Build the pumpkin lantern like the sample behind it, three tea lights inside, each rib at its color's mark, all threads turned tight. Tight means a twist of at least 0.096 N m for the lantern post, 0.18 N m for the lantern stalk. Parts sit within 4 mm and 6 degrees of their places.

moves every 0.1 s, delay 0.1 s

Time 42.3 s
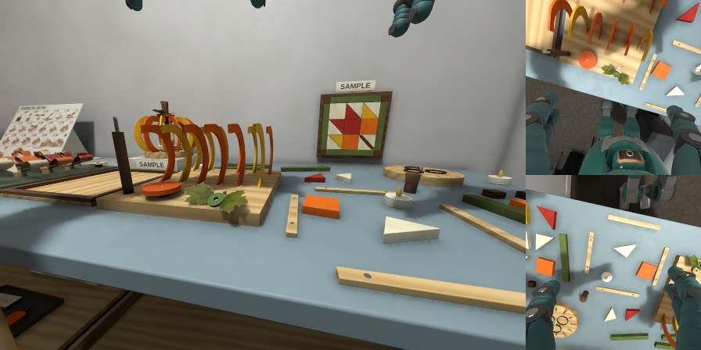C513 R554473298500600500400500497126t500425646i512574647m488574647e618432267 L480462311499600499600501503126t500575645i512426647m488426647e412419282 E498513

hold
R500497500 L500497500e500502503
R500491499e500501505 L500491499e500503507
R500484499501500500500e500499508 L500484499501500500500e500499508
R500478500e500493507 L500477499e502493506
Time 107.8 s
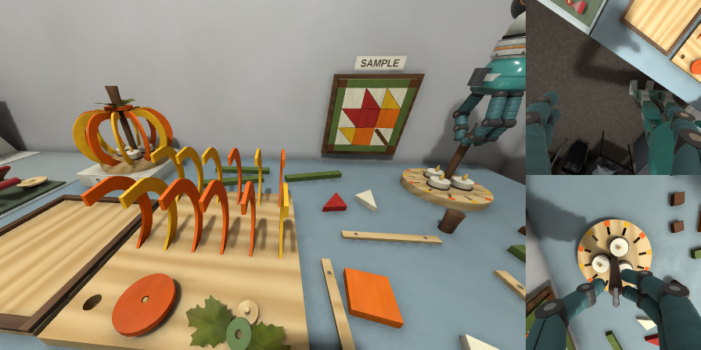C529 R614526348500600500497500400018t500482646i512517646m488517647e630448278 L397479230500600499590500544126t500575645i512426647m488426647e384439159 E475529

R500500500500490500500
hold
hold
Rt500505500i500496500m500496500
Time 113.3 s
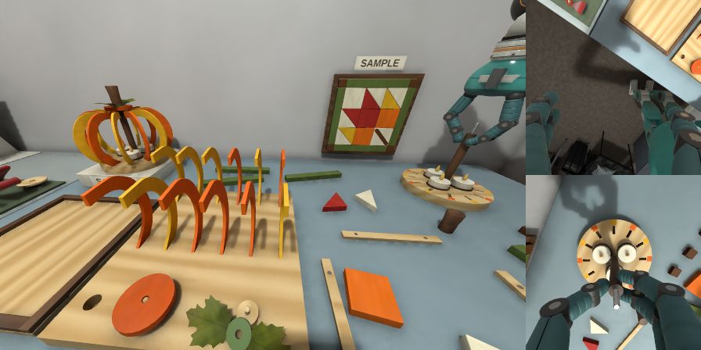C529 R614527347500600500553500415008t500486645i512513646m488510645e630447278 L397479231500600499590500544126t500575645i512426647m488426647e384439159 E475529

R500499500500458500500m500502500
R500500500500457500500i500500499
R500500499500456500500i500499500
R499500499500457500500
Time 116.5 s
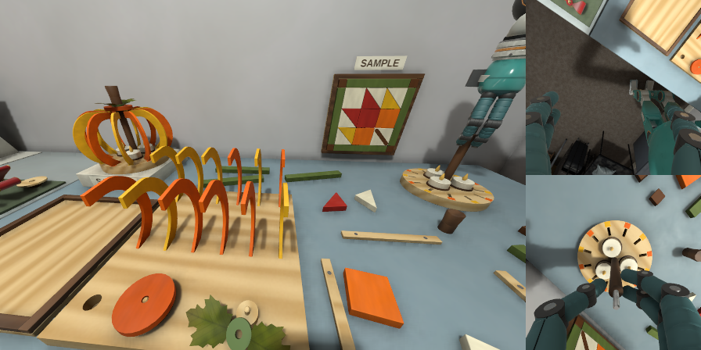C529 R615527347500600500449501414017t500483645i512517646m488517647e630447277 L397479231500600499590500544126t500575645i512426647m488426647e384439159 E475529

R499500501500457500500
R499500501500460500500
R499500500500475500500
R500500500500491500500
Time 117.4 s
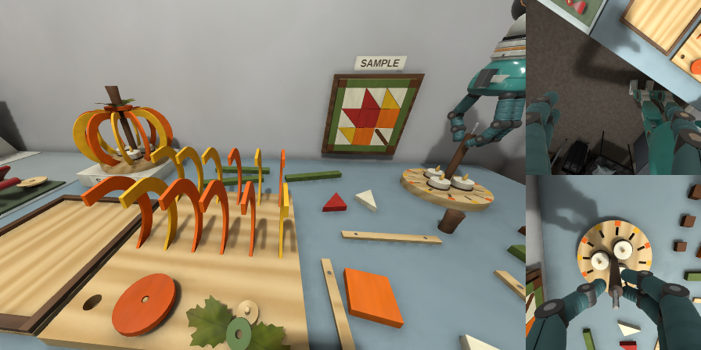C529 R615527348500600501510501401014t500484645i512516646m488515647e630448278 L397479231500600499590500544126t500575645i512426647m488426647e384439159 E475529

Rt500504500i500495500m500496500
Rt500505498i500496498m500495498
Rt500515493i500488495m500488495
R500500499500503500500t500524487i500482491m500481491
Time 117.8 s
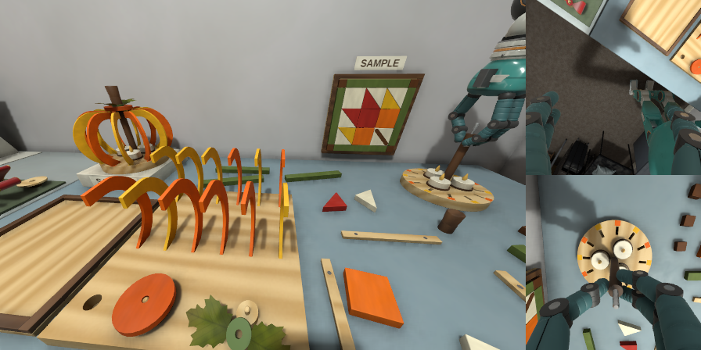C529 R614527348500600501510501400006t500488645i512511646m488510646e630448278 L397479231500600499590500544126t500575645i512426647m488426647e384439159 E475529

R500500499500518500500t500521488i500484492m500484492
R501500500500534500500t500520490i500483493m500486494
R501501500500542500500t500518491i500484494m500488495
R501502500500543500500i500485494
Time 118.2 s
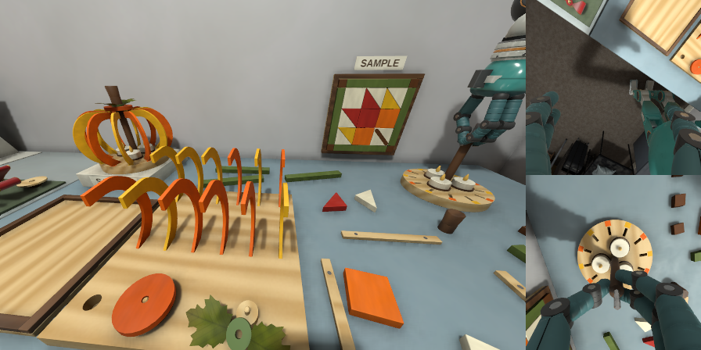C529 R615527348500600500468501405002t500490644i512510646m488508645e630448278 L397479230500600500590500544126t500575645i512426647m488426647e384439159 E475529

R500502500500543500500t500517492
R500502500500543500500t500516492i500486494m500489495
R500502500500544500500i500487494
R500502499500544500500t500515493m500491496
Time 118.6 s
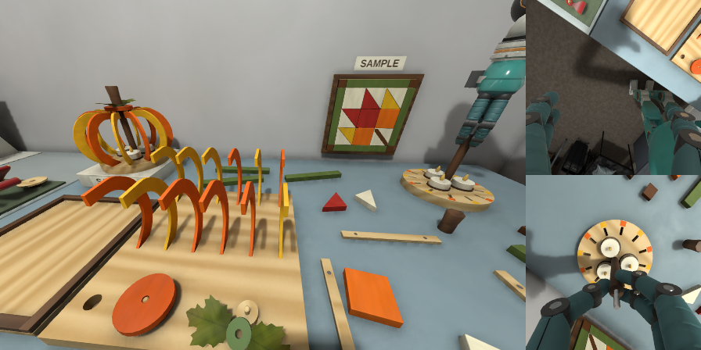C529 R615527345501600500416500446003t500489644i512510646m488508645e628448275 L394480232500600500591500542126t500575645i512426647m488426647e380439161 E475529

R500502499501543500500i500488495
R500502500501543500500
R500502500500543500500t500515493
R499502500500543500500
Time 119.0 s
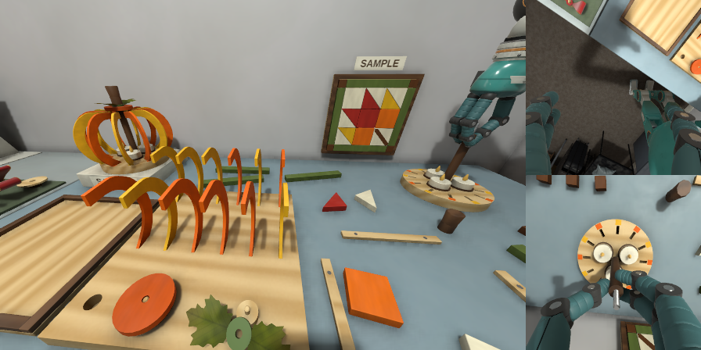C529 R615527344501600500400501507003t500489644i512510646m488508645e628448275 L394480232500600499591500542126t500575645i512426647m488426647e380439161 E475529

R499502500500544500500
R499502500500544500500
R499502500500543500500t500514493m500492497
R499502500501543500500i500489495
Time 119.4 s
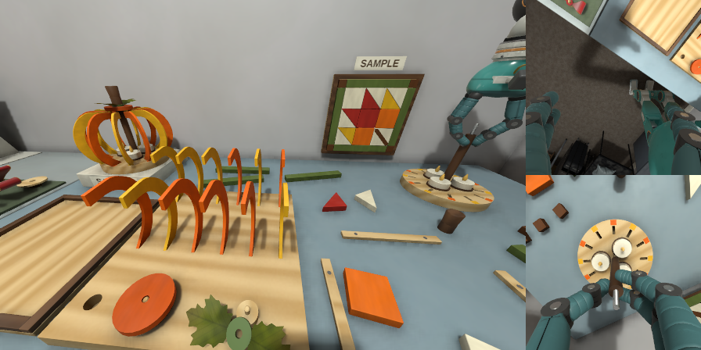C529 R615527344501600500425501566003t500489644i512510646m488508645e628448275 L394480232500600499591500542126t500575645i512426647m488426647e380439161 E475529

R499502500501544500500
R499502500500544500500
R499502500500543500500
R499502500500543500500
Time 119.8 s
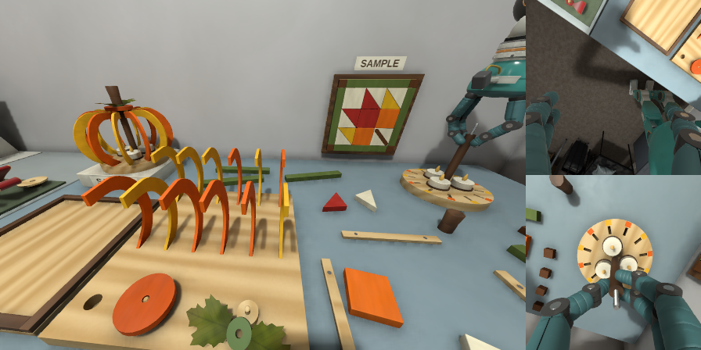C529 R614527344501600500481500598003t500489644i512510645m488508645e628447274 L394480232500600499591500542126t500575645i512426647m488426647e380439161 E475529

R499502500500544500500
R499502501500544500500
R499502501500543500500
R499502501500544500500
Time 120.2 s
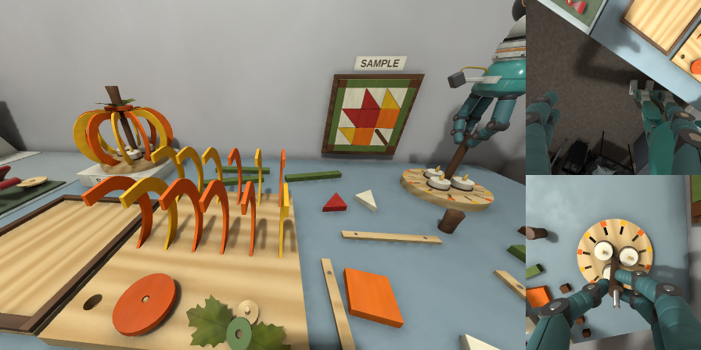C529 R614527344500600500544500590003t500489644i512510645m488508645e628447275 L394480232500600500591500542126t500575645i512426647m488426647e381439161 E475529

R499503501501544500500
R500503501501543500500
R500502501500543500500
R500503501500543500500
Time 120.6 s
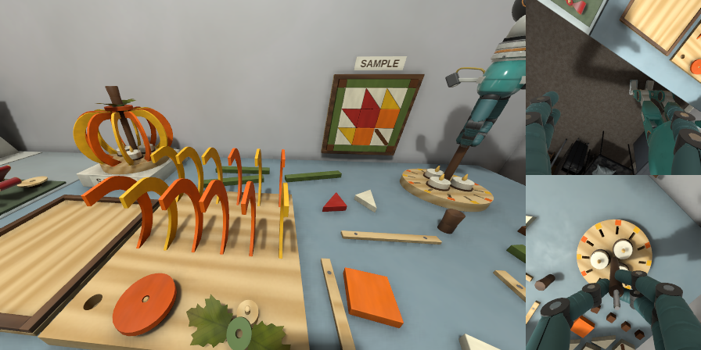C529 R614527344500600500590500544003t500489644i512510645m488508645e628447275 L394480232500600500591500542126t500575645i512426647m488426647e381439161 E475529

R500503502500544500500
R500502501500544500500
R501503501500543500500
R501503501500543500500
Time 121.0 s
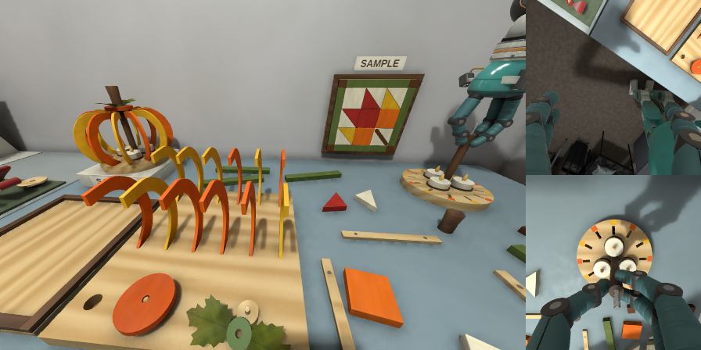C529 R613527345500600500598500481003t500489644i512510645m488508645e628448275 L394480232500600499591500542126t500575645i512426647m488426647e381439161 E475529

R501503501500543500500
R501503501500544500500t500515493i500488495
R501503501500544500500
R501503501500540500500
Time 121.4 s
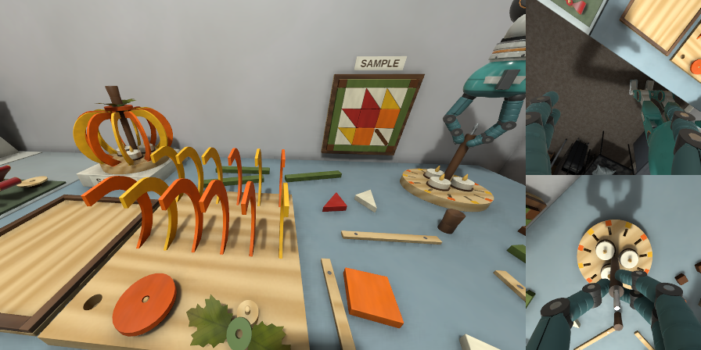C529 R614527345500600500566500425003t500489644i512510645m488508645e628448275 L394480232500600499591500542126t500575645i512426647m488426647e381439161 E475529

R501503500500525500500
R501503500500510500500
hold
hold
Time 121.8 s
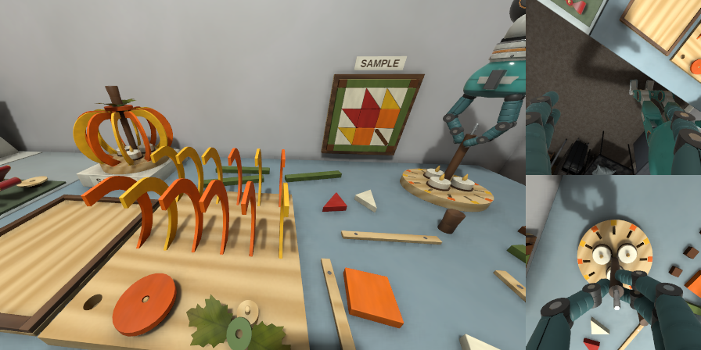C529 R614527345500600501547501412003t500489644i512510645m488508645e628448275 L394480232500600500591500542126t500575645i512426647m488426647e381439161 E475529

R501502500t500511495i500491497m500494498
R501501500t500504498i500497499m500498499
R501500500t500499500i500501500m500501500
R501500500500496500500t500498500i500502500m500502500
R500500500500481500500t500497500i500503500m500503500
R500500500500465500500t500497500i500503500m500504500
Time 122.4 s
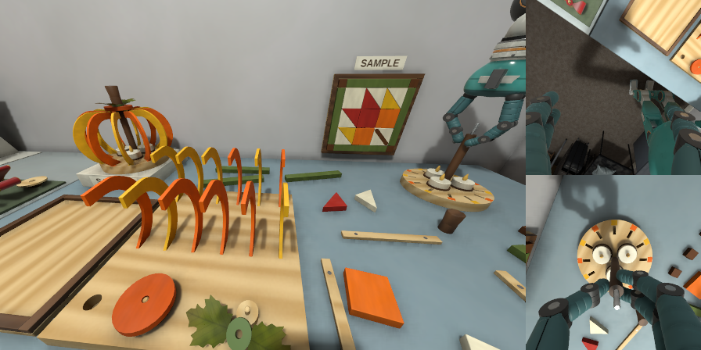C529 R614527348500600500559500419008t500487644i512513646m488510646e630448278 L397479231500600499590500544126t500575645i512426647m488426647e384439159 E475529

R500500499500458500500
R500500499500457500500t500499500
R499500499500456500500m500501500
R499500499500456500500
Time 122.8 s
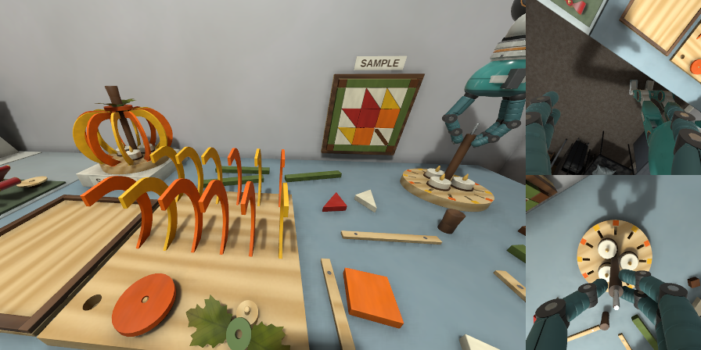C529 R614527347500600500595500470012t500485644i512515646m488513646e630447277 L397479231500600500590500544126t500575645i512426647m488426647e384439159 E475529

R500500499500456500500
R500500500499457500500
R500500500499457500500
R500500499500456500500i500501500m500502500
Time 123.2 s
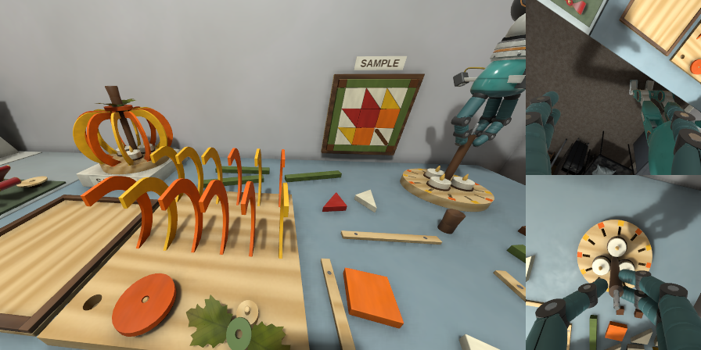C529 R613527344500600500595500532012t500485644i512515646m488514646e628448275 L394480232500600500591500542126t500575645i512426647m488426647e380439161 E475529

R500500499500456500500
R500500499500457500500
R501500499500457500500t500499500i500501500
R501500500500457500500
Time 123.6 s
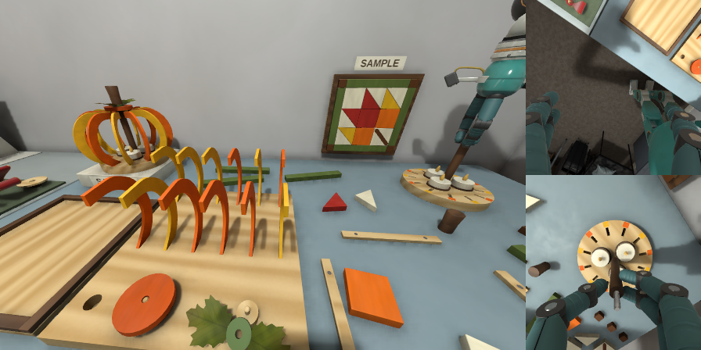C529 R614527344500600500555500583014t500484644i512516646m488515646e628447274 L394480232500600499591500542126t500575645i512426647m488426647e380439161 E475529

R501500500499457500500t500498501m500501501
R501501500499456500500
R501500500500456500500i500501501
R501500500500457500500t500499500m500501500
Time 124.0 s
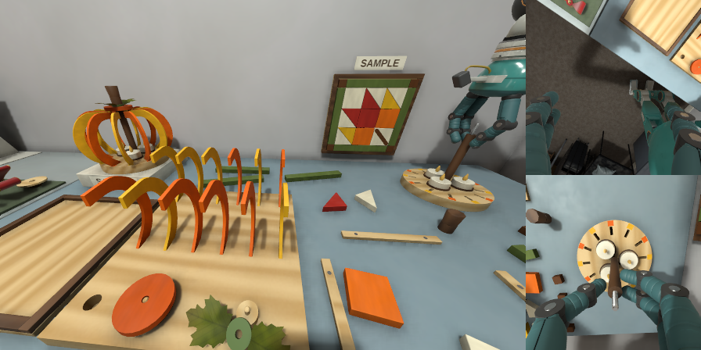C529 R614527347501600500492500600017t500483645i512516646m488517647e630447277 L397479231500600499590500544126t500575645i512426647m488426647e384439159 E475529

R501500500500457500500
R501501500500456501500
R501500500499457500500
R501500500499457500500
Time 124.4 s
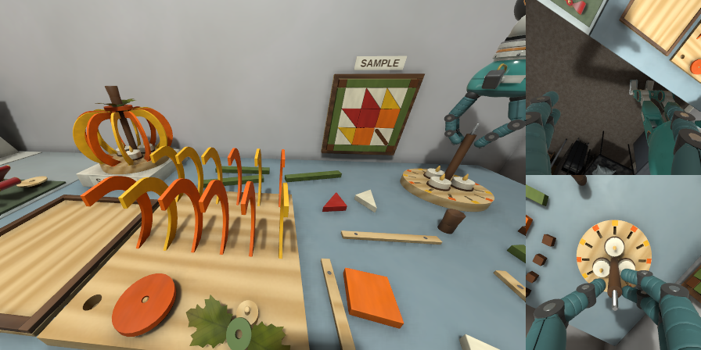C529 R615527347501600500433500574018t500482645i512517647m488517646e630447277 L397479231500600499590500544126t500575645i512426647m488426647e384439159 E475529

R500500501500456500500
R500500501500456500500
R500500501500457500500
R500500501500456500500
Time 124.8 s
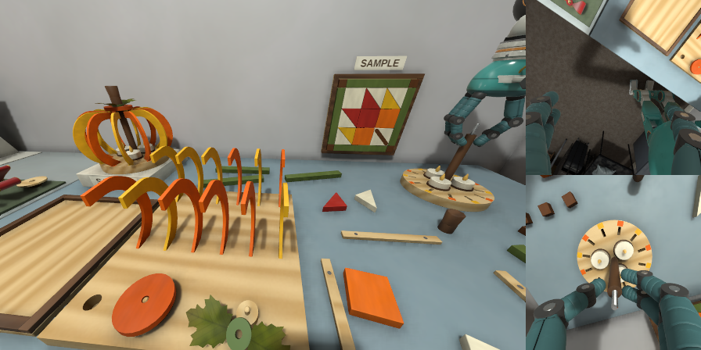C529 R615527347501600500402500518018t500482645i512517647m488517647e630447277 L397479230500600499590500544126t500575645i512426647m488426647e384439159 E475529

R501500501500456500500
R500500501500457500500
R500500501500457500500
R500500501500457500500
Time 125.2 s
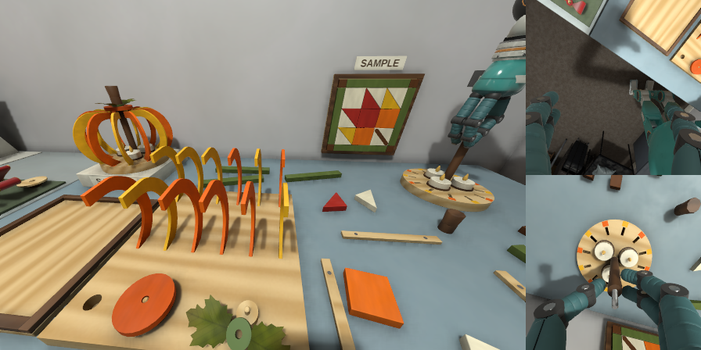C529 R615527347500600501411501454018t500482645i512517647m488517647e630448277 L397479231500600499590500544126t500575645i512426647m488426647e384439159 E475529

R500500500499457500500
R499500500499457500500
R499500501500456500500
R499500501500456500500
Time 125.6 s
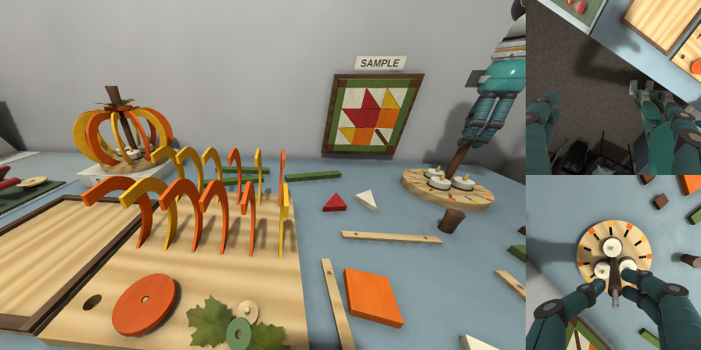C529 R615527348500600500457500410018t500482645i512517647m488517647e630448278 L397479231500600499590500544126t500575645i512426647m488426647e384439159 E475529

R499500500500456500500
R499500500500460500500
R499500500500475500500
R500501500500491500500
